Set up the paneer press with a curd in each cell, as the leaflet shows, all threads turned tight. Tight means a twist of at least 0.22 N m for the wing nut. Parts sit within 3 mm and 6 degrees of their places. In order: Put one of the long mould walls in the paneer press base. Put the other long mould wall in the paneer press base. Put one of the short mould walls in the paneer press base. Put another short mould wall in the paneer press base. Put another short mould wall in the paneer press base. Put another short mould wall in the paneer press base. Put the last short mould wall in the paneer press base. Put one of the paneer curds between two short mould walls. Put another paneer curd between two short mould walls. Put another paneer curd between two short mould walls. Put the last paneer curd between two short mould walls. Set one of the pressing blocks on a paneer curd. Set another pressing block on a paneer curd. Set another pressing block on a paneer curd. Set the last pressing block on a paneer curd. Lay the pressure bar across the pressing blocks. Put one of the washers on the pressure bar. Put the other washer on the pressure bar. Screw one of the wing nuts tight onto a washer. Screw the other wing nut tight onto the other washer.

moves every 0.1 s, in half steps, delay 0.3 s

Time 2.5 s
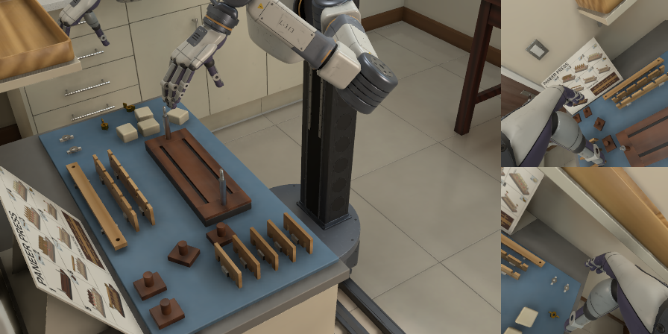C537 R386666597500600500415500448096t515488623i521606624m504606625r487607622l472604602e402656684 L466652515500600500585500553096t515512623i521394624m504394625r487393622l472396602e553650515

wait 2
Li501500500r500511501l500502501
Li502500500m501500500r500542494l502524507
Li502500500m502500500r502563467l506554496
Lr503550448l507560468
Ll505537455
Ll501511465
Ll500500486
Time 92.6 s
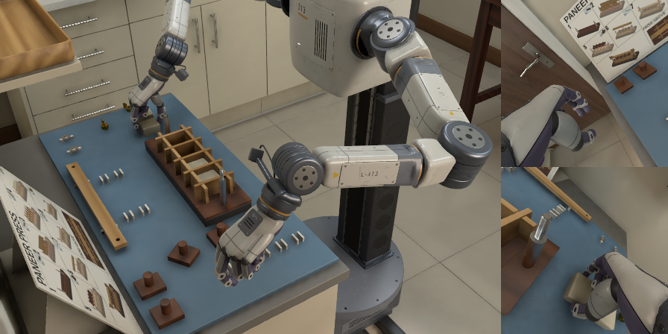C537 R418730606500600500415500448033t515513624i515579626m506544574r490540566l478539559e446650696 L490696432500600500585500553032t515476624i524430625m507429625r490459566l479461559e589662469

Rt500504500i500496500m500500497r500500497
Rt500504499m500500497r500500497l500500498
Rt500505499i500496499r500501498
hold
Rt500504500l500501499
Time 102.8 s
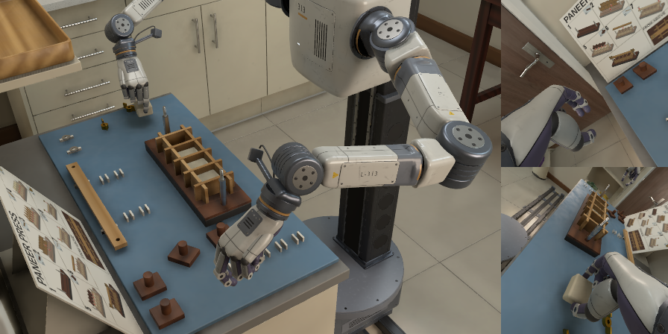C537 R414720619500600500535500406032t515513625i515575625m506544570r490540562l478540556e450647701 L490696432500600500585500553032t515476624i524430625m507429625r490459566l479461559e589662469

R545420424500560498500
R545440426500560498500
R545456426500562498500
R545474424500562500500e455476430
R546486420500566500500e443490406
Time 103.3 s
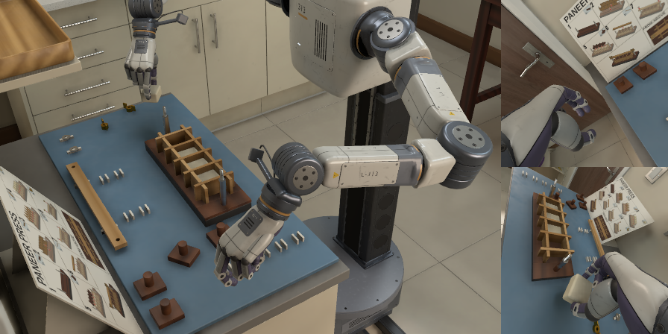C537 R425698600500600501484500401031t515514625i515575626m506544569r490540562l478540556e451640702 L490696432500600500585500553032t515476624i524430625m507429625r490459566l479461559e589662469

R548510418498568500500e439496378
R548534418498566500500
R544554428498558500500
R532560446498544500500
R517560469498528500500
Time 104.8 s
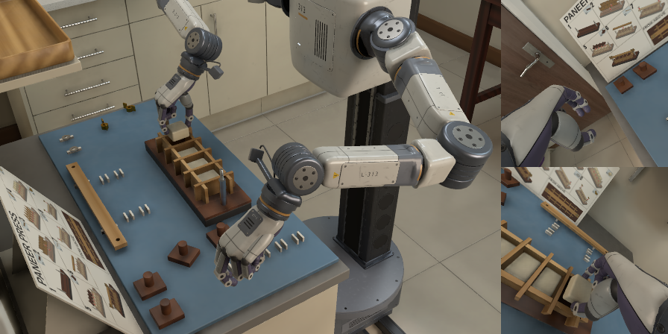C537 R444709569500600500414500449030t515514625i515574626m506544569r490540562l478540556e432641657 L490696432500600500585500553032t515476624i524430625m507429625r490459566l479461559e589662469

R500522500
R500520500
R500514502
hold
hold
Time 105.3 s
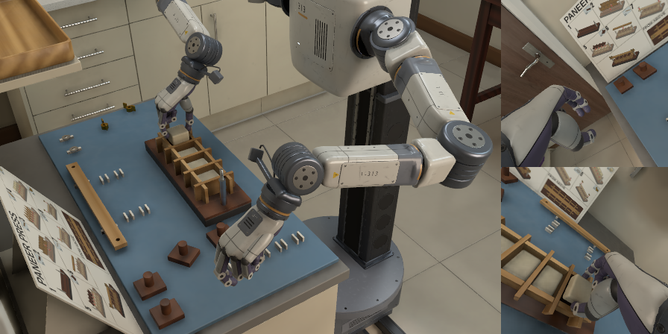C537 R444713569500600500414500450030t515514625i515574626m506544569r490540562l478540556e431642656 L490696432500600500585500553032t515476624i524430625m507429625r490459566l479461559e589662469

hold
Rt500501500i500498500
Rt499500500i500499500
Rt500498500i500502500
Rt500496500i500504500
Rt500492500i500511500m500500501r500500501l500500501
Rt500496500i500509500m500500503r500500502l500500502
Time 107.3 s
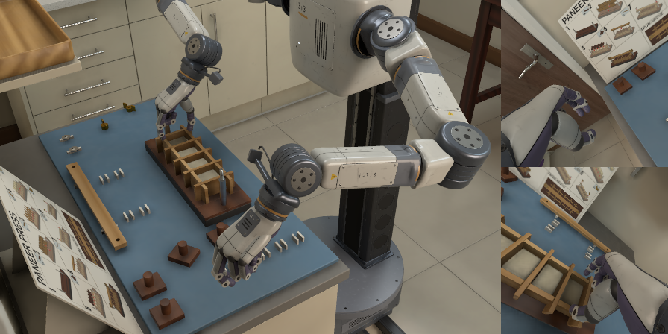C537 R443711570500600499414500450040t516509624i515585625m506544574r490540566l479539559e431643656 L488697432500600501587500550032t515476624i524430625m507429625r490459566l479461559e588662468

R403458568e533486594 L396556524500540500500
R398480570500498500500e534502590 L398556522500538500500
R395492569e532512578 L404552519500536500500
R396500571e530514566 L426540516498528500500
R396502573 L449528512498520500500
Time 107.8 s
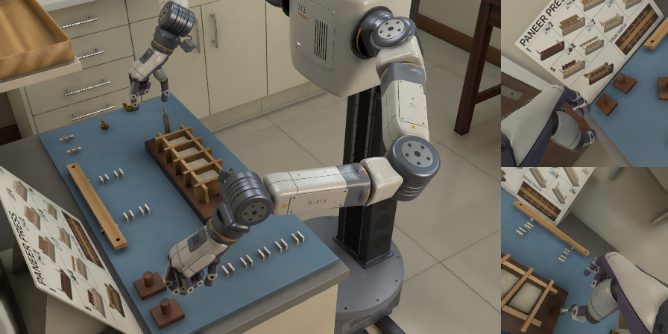C537 R425696582500600500414500450040t516509624i515585625m506544574r490540566l479539559e437635676 L465710437500600501598499521032t515476624i524430625m507429625r490459566l479461559e567670470

R396502573500498500500 L476514504
R396502573
R394500571
R399502568e508504513
R417502555e503498504
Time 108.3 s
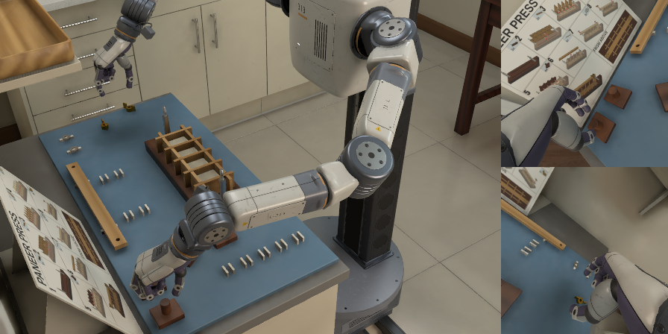C537 R398696600501600500415500448040t516509624i515585625m506544574r490540566l479539559e444639692 L451718440501600500600499503032t515476624i524430625m507429625r490459566l479461559e548673475

R440500542500498502500
R471500521
R489498508
hold
hold
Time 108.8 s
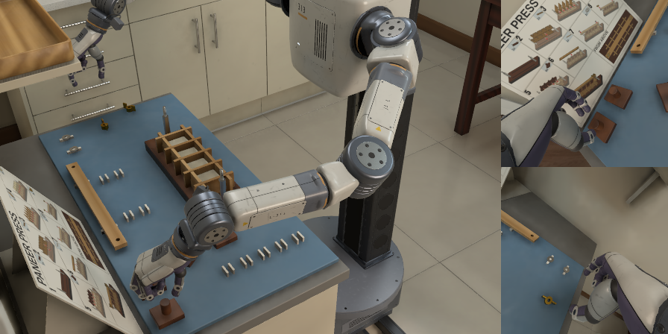C537 R378696614500600500415500447040t516509624i515585625m506544574r490540566l479539559e446640695 L451718440500600500600500503032t515476624i524430625m507429625r490459566l479461559e548673475

hold
L500516502
L500534502
L500546502
L498542498t500495500i500504500m500505500
L500532498
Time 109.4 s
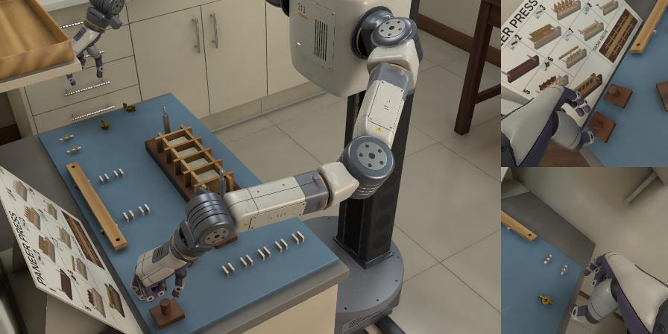C537 R377696615500600500415500447040t516509624i515585625m506544574r490540566l479539559e446640695 L451720440500600500600500503032t515476624i524430625m507429625r490459566l479461559e548673475

L500520502i500504500m500505500
L500510502t500497500i500504500m500505500
Lt500497500i500504500m500505500
Lt500497500i500504500m500505500
Lt500497500i500504500m500505500
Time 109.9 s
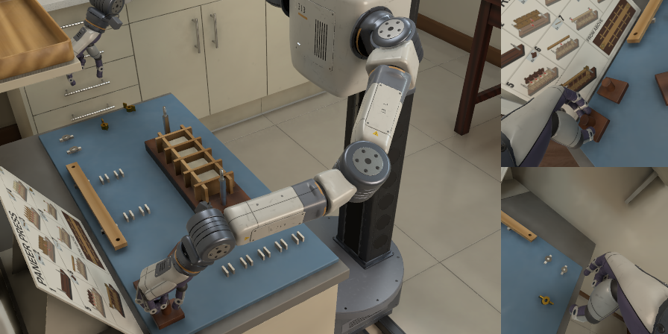C537 R377696615500600500415500447040t516509624i515585625m506544574r490540566l479539559e446640695 L451728440500600500600500503022t515472624i524434625m507435625r490459566l479461559e547677477

Lt500501500i500504500m500501499
Li500504500m500500499
Li500504500
Lt500497500i499500500m500501500
Lt501493498i499500499m500503499r500500498l500499499
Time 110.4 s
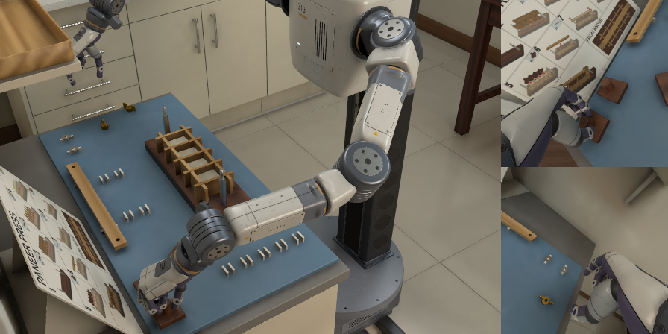C537 R377696615500600500415500447040t516509624i515585625m506544574r490540566l479539559e446640695 L451728440500600500600500503016t515471624i524440625m507439625r490459566l479461559e547677477

L500486502t501494499m500502500r500500497l500500498
L499460504i500502499m500502499r500500497l500500497
L498438527t500496499m499503499r500500497l500500498
L496430565i500503500r500500497l500499498
L497440596t500495499e536488484
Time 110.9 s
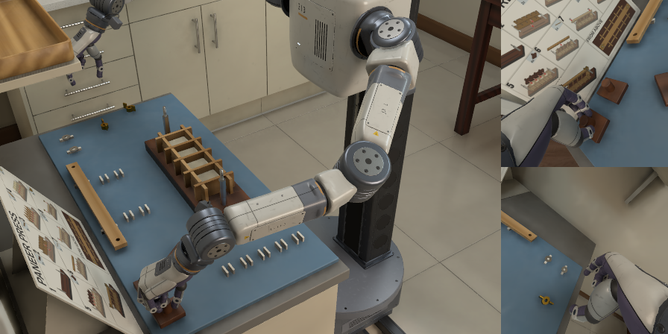C537 R377696614500600500415500447040t516509624i515585625m506544574r490540566l479539559e446640695 L451727440501600500600499503014t515469624i524440625m507439625r490459564l479461558e547677477

L495454612i499503499m500503499r500499498l500499498e529494489
L492470621502502500500t500494499i499503499r500499498e519498495
L493480623t500493499i499504499m500504499r500499498l500499498
L493484623t500493498r500499498
L493484623
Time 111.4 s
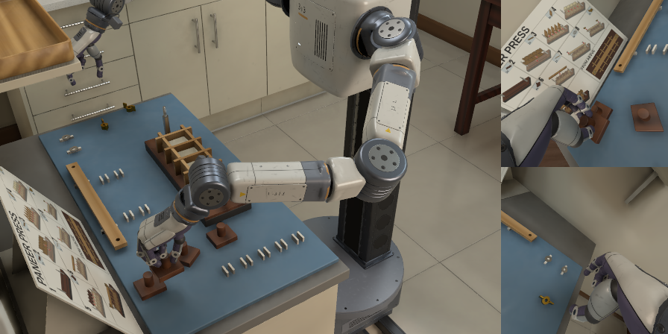C537 R377696615500600500415500447040t516509624i515585625m506544574r490540566l479539559e446640695 L450712460500600499600500503014t515469624i524441625m506440625r490459560l478460555e554674473

L493486625r499499498l500500499
L493486623
L492484621
L493484623
L493484623e450504520
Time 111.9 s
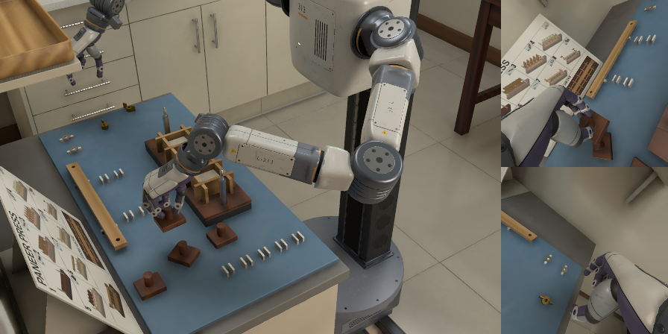C537 R377696615500600500415500447040t516509624i515585625m506544574r490540566l479539559e446640695 L448708491500600500600500502013t515469624i524442625m506440625r490458558l478459553e552676474

L493486625e445502525
L493488625500502500500
L493488625
L495490624
L493488625
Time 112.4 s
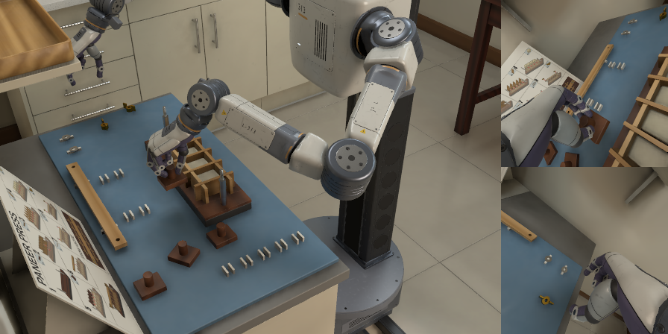C537 R377696615500600500415500447040t516509624i515585625m506544574r490540566l479539559e446640695 L447705522500600500600500502013t515469624i524442625m506440625r490457557l478459552e541677479

L493490625
L493490625
L495496614e435498563
L496506592
L497520561
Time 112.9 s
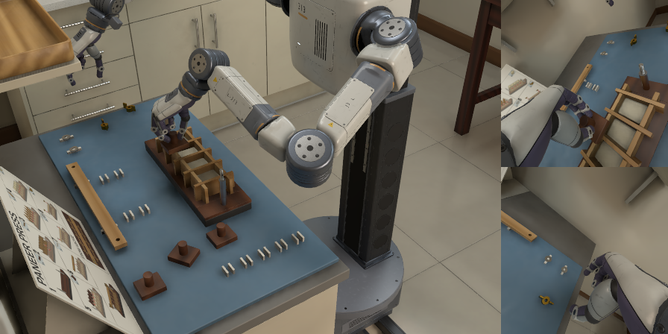C537 R377696615500600500415500447040t516509624i515585625m506544574r490540566l479539559e446640695 L445702553500600500600500502013t515469624i524442625m506440625r490457557l478459552e524679491

L499534531
L499532506
hold
hold
hold
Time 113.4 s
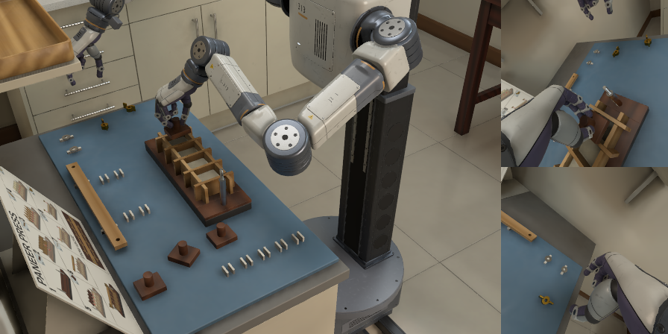C537 R377696615500600500415500447040t516509624i515585625m506544574r490540566l479539559e446640695 L444706570500600500600500502013t515469624i524442625m506440625r490457557l478459552e513681503

hold
L500500500
L502500502501502508500
L504500501503504522500
L508504501505504530500
L510510498504502524500
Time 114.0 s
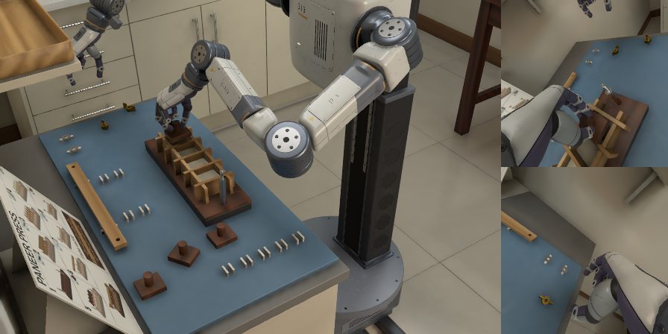C537 R377696615500600500415500447040t516509624i515585625m506544574r490540566l479539559e446640695 L444707570500600500600500502013t515469624i524442625m506440625r490457557l478459552e514682503

L510512498502502514500
L508508499503500506500
L504508499500500498500
L496512503498500488500
L490516504495500481500
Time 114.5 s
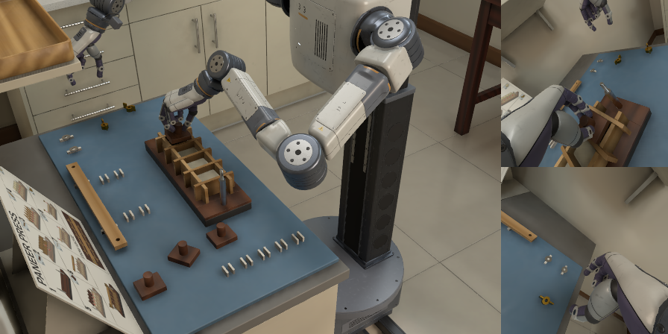C537 R377696614500600500415500447040t516509624i515585625m506544574r490540566l479539559e446640695 L446709570482598503598518499013t515469624i524442625m506440625r490457557l478459552e521687500

L488520504495500479500
L490516504496500484500
L494510501
L500502500500500498500
hold
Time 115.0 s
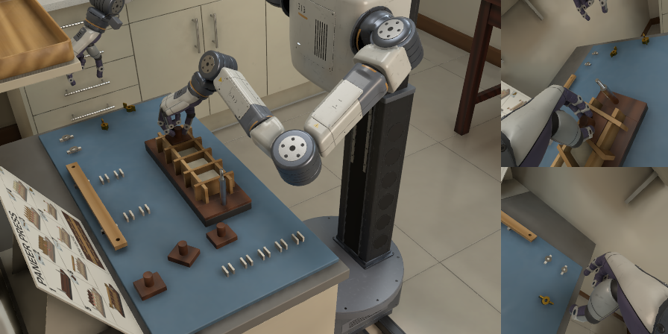C537 R377696615500600500415500447040t516509624i515585625m506544574r490540566l479539559e446640695 L445713570494600500600506499013t515469624i524442625m506440625r490457557l478459552e518687502

L500500500
Lt499495499i500502499
Lt500498500i500501500m500501500
Lt500501500i500499500m500499500
Lt500503500i500497500m500497500
Lt500505500i500495500m500495500
Lt500506500i500491500m500492500r500500502l501502502
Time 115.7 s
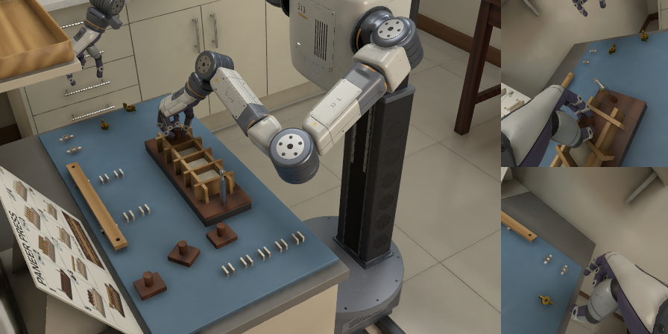C537 R377696615500600500415500447040t516509624i515585625m506544574r490540566l479539559e446640695 L444713570496600500600504499014t514470624i524441626m506440626r490457557l478459552e517686503

L500498500t501502500r501503504l501502503
Lr501503504l501502503
Li500499500m500499500r500502504l500500505
L500486500
L500458498r500500502e487474496
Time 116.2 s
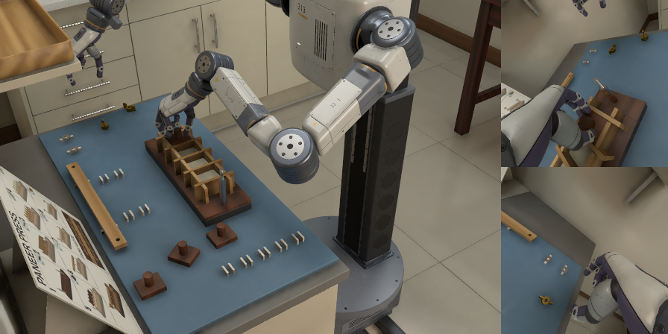C537 R377696615500600500415500447040t516509624i515585625m506544574r490540566l479539559e446640695 L444713570496600500600504499028t515475624i524432625m506432626r490459560l479461555e517686503

L502446475500508500500t500502500i500498500m500498500r500500502
L508456434500520498500
L512480397500530498500r500500502
L516502380500534498500r500499501
L517516376500536498500r500499501
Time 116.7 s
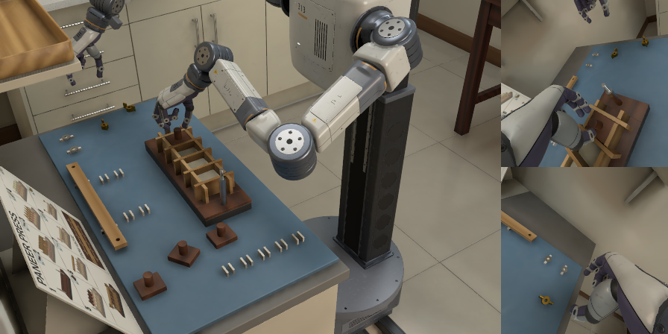C537 R377696615500600500415500447040t516509624i515585625m506544574r490540566l479539559e446640695 L445706567496600500600504496030t515476624i524431625m506430626r490461564l478461559e516682501

L515520374500538498500
L513520377498538498500
L515520374498538498500
L515522376500538500500
L515524374500538500500
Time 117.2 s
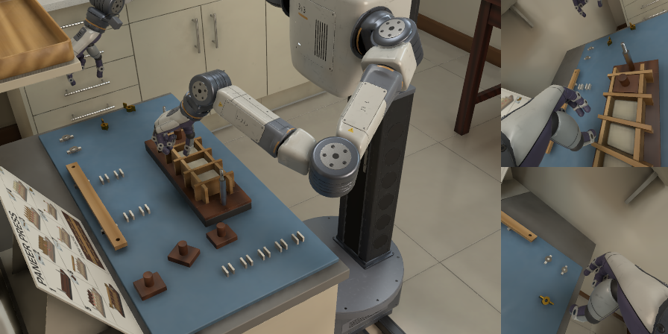C537 R377696615500600500415500447040t516509624i515585625m506544574r490540566l479539559e446640695 L448707537498600500594502466032t515477624i524430625m506429626r490460566l478461559e535679483

L516524378500536498500
L516526378500536498500
L516526378500538498500
L514526382498538498500
L513520399498532500500
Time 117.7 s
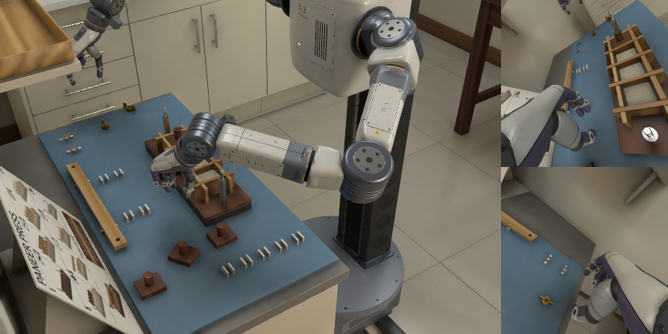C537 R377696615500600500415500447040t516509624i515585625m506544574r490540566l479539559e446640695 L452712506499600500579501438032t515477624i524430625m506429626r490460566l478461559e549676476

L508516424498524500500
L505510455500514500500e484486500
Le490490500
L501502496498502498500
hold
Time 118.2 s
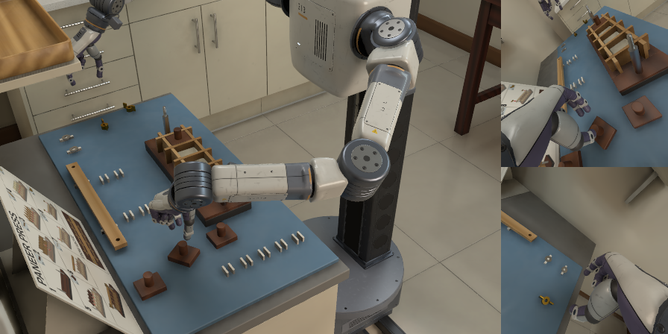C537 R377696614500600500415500447040t516509624i515585625m506544574r490540566l479539559e446640695 L455718482499600501560501420032t515477624i524430625m506429626r490460566l478461559e547675476

L500500500
L500502500
L500516500
L500532500
L500542500
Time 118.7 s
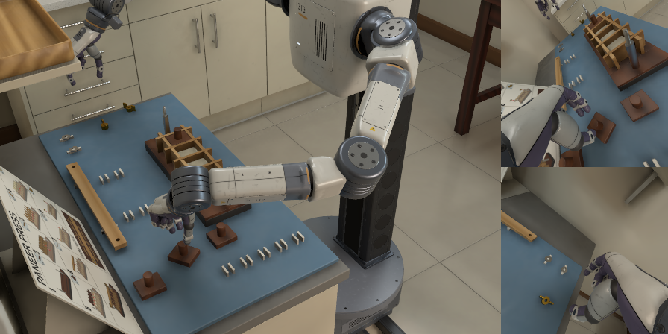C537 R377696615500600500415500447040t516509624i515585625m506544574r490540566l479539559e446640695 L456718480500600500558500419032t515477624i524430625m506429626r490460566l478461559e545674476

L500542500t500495500i500505500m500506500
L500532500
L500520500t500495500i500506500m500506500
L498508500t500496500i500506500m500506500
Lt500496500i500506500m500506500
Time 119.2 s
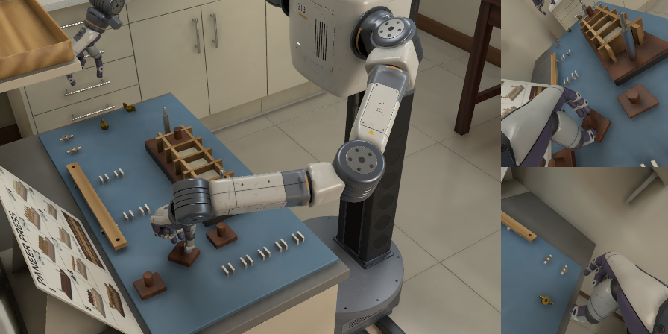C537 R377696615500600500415500447040t516509624i515585625m506544574r490540566l479539559e446640695 L456726480500600500559500419027t515474624i524432626m506432626r490460566l478461559e545677477

Lt500496500i500506500m500506500
L500500500t500498500i500506500m500506500
Lt500497499i499502499m500502499
Lt500492498i499502499m500503498r500500498l501500499
Lt501490497r500500497l501500497
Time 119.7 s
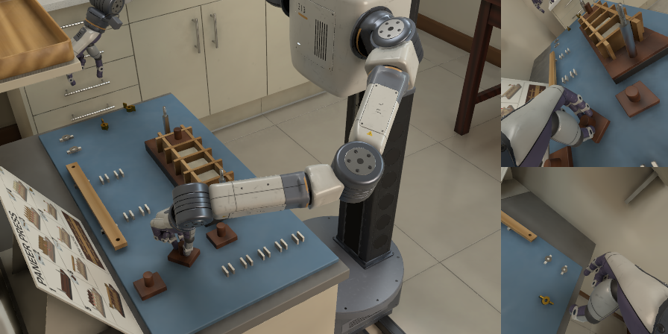C537 R377696615500600500415500447040t516509624i515585625m506544574r490540566l479539559e446640695 L455728480500600500559500419014t515470625i524440626m506440626r490460566l478461559e545678478

Li499504499m500504498r500500497
Lr500500497l500500498
L500486502i499505498m500505498r500500497l500500498
L501460506500498500500
L498438527500490500500r500500497l501499498
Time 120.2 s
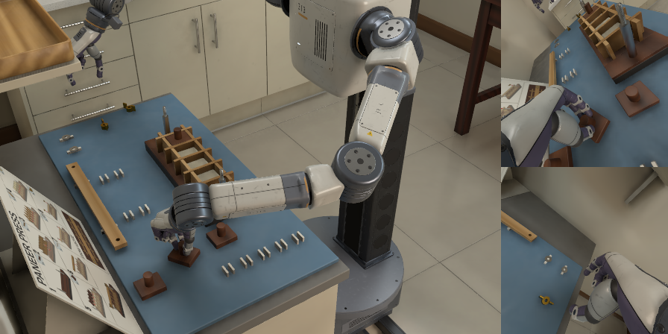C537 R377696615500600500415500447040t516509624i515585625m506544574r490540566l479539559e446640695 L455728480500600500559500419013t515469624i524440626m506441626r490460563l479461556e545678478

L497432561500478500500
L496434592500468500500e532484483
L494436606500462502500r500499499l500499498e526480484
L495442610502460502500e513484490
L495450614502458500500
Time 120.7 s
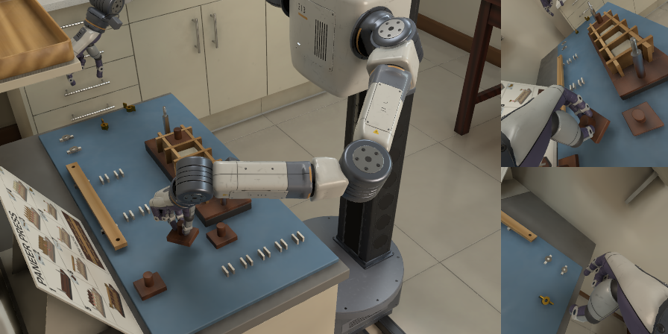C537 R377696614500600500415500447040t516509624i515585625m506544574r490540566l479539559e446640695 L455716488500600500566499425013t515469624i524441625m506441626r490460559l479460554e548676476

L494464618502458500500r499499499
L493474623502456500500
L493484625502456500500
L493488625502456500500
L493490625500454500500
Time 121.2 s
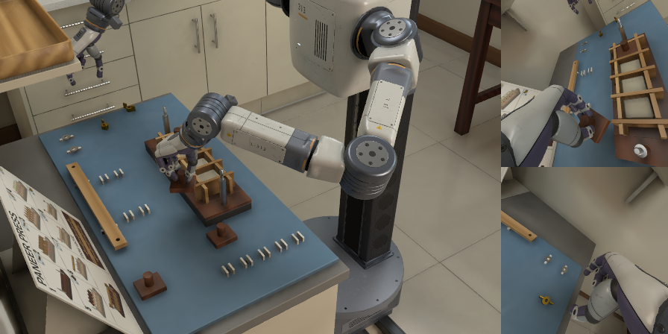C537 R377696614500600500415500447040t516509624i515585625m506544574r490540566l479539559e446640695 L454704517500600499588500452013t515469624i524441625m506441626r490459558l479459552e549672474

L495490622500454500500
L494494608500460500500
L495506586500468500500
L496520555500478500500
L500534524
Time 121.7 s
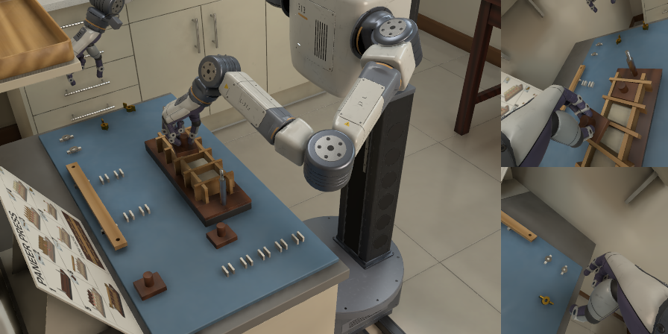C537 R377696615500600500415500447040t516509624i515585625m506544574r490540566l479539559e446640695 L452701547500600500599500489013t515469624i524441625m506441626r490458558l479459552e532675483

L501532504
L500518498
hold
hold
hold
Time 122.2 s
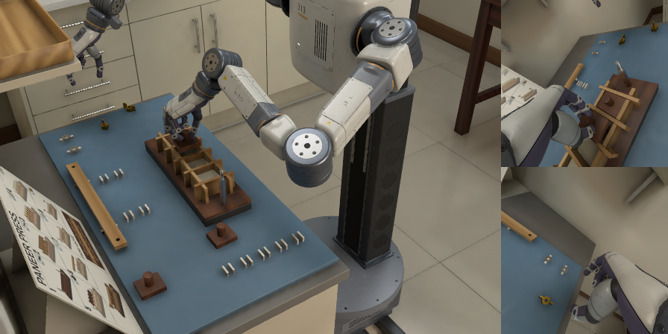C537 R377696614500600500415500447040t516509624i515585625m506544574r490540566l479539559e446640695 L452707557500600500600500502013t515469624i524441625m506441626r490458558l479459552e523679491

L504502499504498510500
L506504499505498519500
L508508499505498521500
L508512499502500516500e526514488
L508510499502500510500
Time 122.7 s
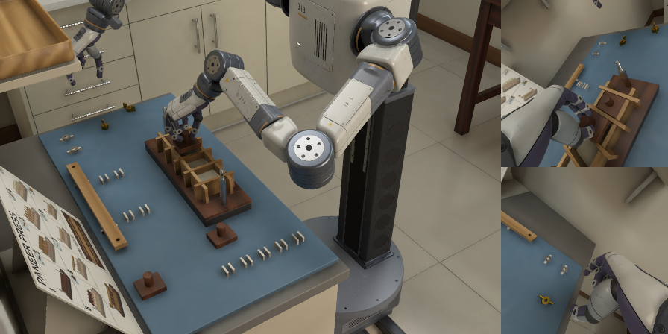C537 R377696615500600500415500447040t516509624i515585625m506544574r490540566l479539559e446640695 L452707557496600501600504502013t515469624i524441625m506441626r490458558l479459552e524680491

L508508499500500502500
L502508502499500492500
L494514503496500484500
L488518504495500481500
L488520502495500481500
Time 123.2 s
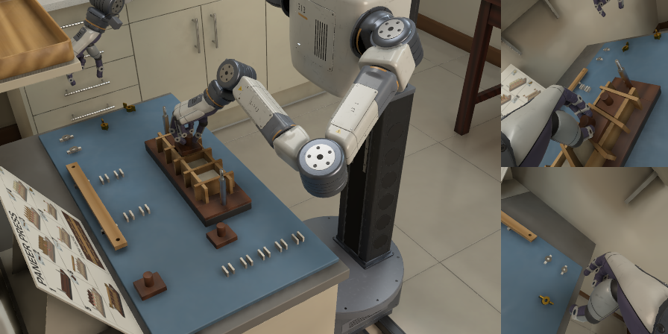C537 R377696615500600500415500447040t516509624i515585625m506544574r490540566l479539559e446640695 L453710557487599503599513503013t515469624i524441625m506441626r490458558l479459552e530683488

L492514501496500486500
hold
hold
hold
Lt500492498i500503499r500499500
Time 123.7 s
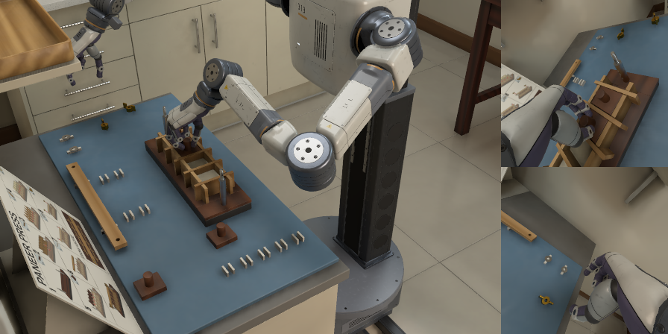C537 R377696615500600500415500447040t516509624i515585625m506544574r490540566l479539559e446640695 L452713557500600499600500502013t515469624i524441625m506441626r490458558l479459552e525682492

Lt500496499i500502500m500502499
Lt501500500i499500500m500501500r500501500
L500498500t500502500i499498500m500498500r500501500
Lt500504500i500496500m500496500
Lt500507500i500491500m500490500r500500502l500501502
Lt500505500i500493500r500502503l500501503
Lt500501500m500495500r500501506
L500496500l501502503
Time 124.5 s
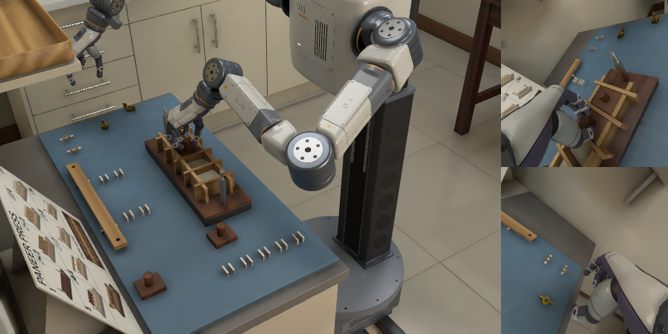C537 R377696615500600500415500447040t516509624i515585625m506544574r490540566l479539559e446640695 L452713557501600499600500502019t515472624i524438626m506438626r490459558l479459552e525682492

L500474500l501502503
L499452494t500502500i500498500m500498499r500500502
L494450460r500500502l500500502
L490464423m500499500
L487488393e555478449
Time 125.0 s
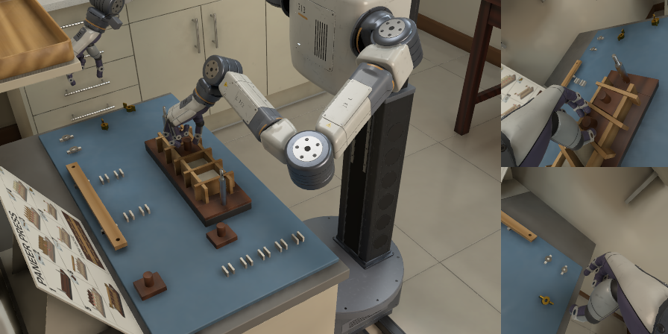C537 R377696615500600500415500447040t516509624i515585625m506544574r490540566l479539559e446640695 L452710557500600499600500502028t515475624i524432626m506431626r490460564l479462557e524681492

L488508382502500500500l500499501
L485518377
L485520379
L486520381
L488520380
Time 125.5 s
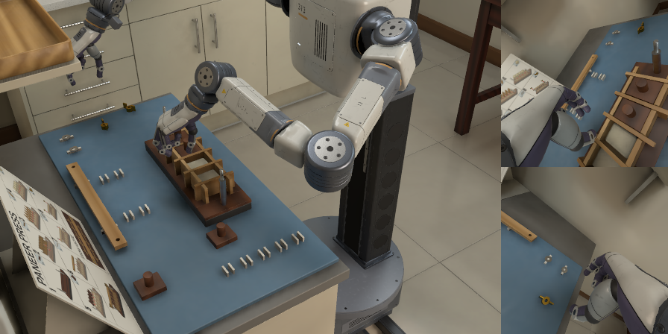C537 R377696614500600500415500447040t516509624i515585625m506544574r490540566l479539559e446640695 L449705535501600500600499502032t515477624i524430626m506430626r490460566l478461559e532675483

L488522380
L486520381
L486520381e522490488
L486518381e517490491
L485518379500498502500e507492495
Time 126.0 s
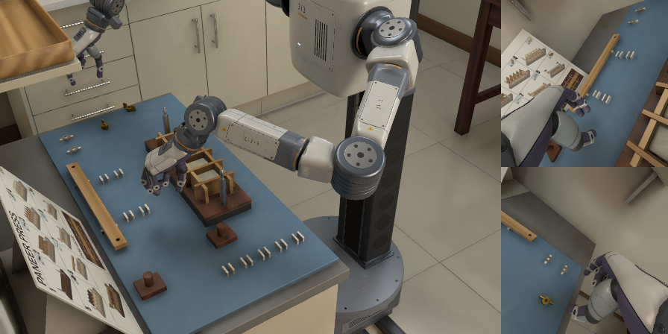C537 R377696615500600500415500447040t516509624i515585625m506544574r490540566l479539559e446640695 L446710505501600500600499502032t515477624i524430626m506430626r490460566l478461559e545674476

L486520381e498496498
L486520381
L487518389
L490514410
L492510434
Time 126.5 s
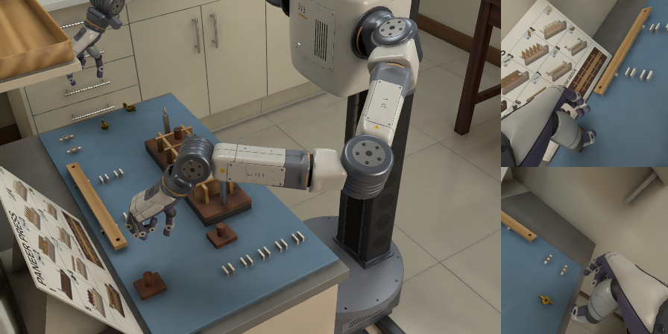C537 R377696615500600500415500447040t516509624i515585625m506544574r490540566l479539559e446640695 L442715475500600500600500503032t515477624i524430626m506430626r490460566l478461559e548673475

L495506468
L498502488
hold
hold
L500516500
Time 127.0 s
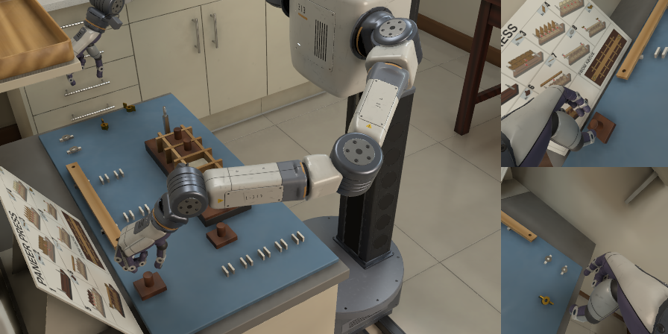C537 R377696615500600500415500447040t516509624i515585625m506544574r490540566l479539559e446640695 L440718458500600500600500503032t515477624i524430626m506430626r490460566l478461559e543672476

L500532500
L500544500
L500542500t500495500i500506500m500506500
L500534500
L500520500t500495500i500506500m500506500
Lt500496500i500506500m500506500
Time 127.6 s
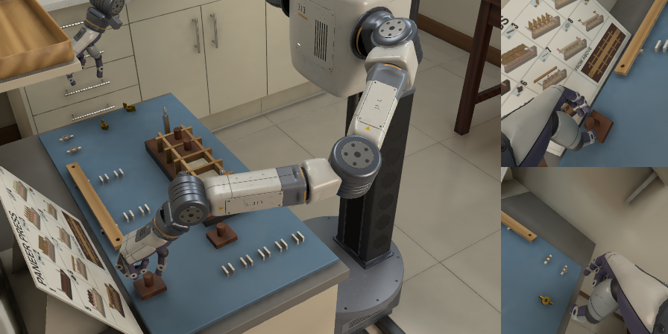C537 R377696615500600500415500447040t516509624i515585625m506544574r490540566l479539559e446640695 L440724458500600500600500503032t515477624i524430626m506430626r490460566l478461559e543674477

Lt500496500i500506500m500506500
L500500500t500496500i500506500m500506500
Lt499500500i500507500m500506500
Lt500497499i500502499m500502499
Lt500491498i499503498m500502498r500499498l501500498
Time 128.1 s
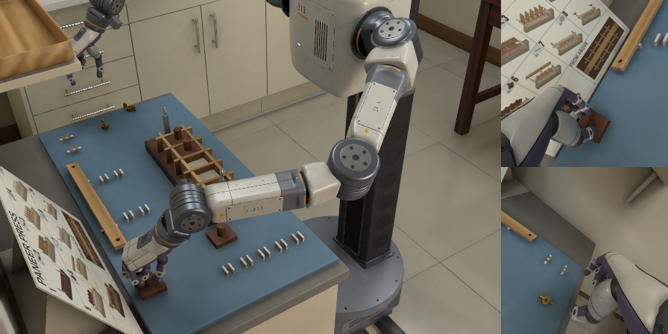C537 R377696615500600500415500447040t516509624i515585625m506544574r490540566l479539559e446640695 L440728458500600500600500503015t515470625i524440626m506440626r490460566l478461559e543676478

Lt501490497r500500497
Lt501490498i499504499m500504499r500500497l501500497
Lt501492498i499505499m500505498r500500497
L501484504r500500497l500500498
L504458512r500500497l500500498
